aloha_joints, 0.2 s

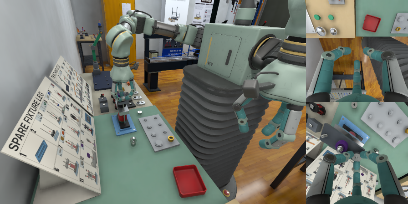R joints 103 19 -105 90 -111 100 123, 523 -80 189, 0 -8 -100, -8 99 -8, 19, tips 0 -18 146, 14 9 146, -17 8 146. L joints 137 75 -115 127 -111 123 -52, 328 367 302, -1 -1 -100, 49 -87 0, 36, tips 0 26 146, 22 -13 147, -22 -13 147. Torso joints 358. Base. Camera 630 490 505, -35 -79 -51, -92 38 4
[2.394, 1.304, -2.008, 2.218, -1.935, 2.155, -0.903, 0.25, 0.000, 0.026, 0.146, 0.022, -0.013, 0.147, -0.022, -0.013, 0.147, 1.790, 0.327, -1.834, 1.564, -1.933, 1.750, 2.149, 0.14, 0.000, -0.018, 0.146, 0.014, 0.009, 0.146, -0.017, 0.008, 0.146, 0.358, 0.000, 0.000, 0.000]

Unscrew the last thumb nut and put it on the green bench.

[2.394, 1.304, -2.008, 2.218, -1.935, 2.155, -0.903, 0.25, 0.000, 0.026, 0.146, 0.022, -0.013, 0.147, -0.023, -0.013, 0.147, 1.818, 0.315, -1.881, 1.557, -1.880, 1.705, 1.590, 0.03, 0.000, -0.008, 0.141, 0.001, 0.001, 0.138, -0.001, 0.000, 0.137, 0.358, 0.000, 0.000, 0.000]
